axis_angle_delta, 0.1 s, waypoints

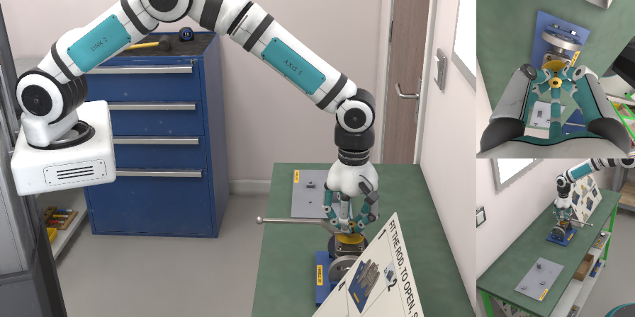R 623 -289 999, 0 0 -100, -54 84 1, 18, tips 0 -18 146, 17 -5 146, 10 12 146, -10 14 146, -17 -4 146. Camera 198 -1186 1640, 19 88 -44, 97 -24 -5

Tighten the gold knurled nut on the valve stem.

position: 0.0 0.0 0.1; rotation: -0.01 0.00 -1.00 37.3; gripper: 0.4; thumb: 0.0 1.6 -0.9; index: -2.4 0.7 -1.6; middle: -1.5 -1.8 -1.5; ring: 1.4 -1.9 -1.5; little: 2.3 0.5 -1.4
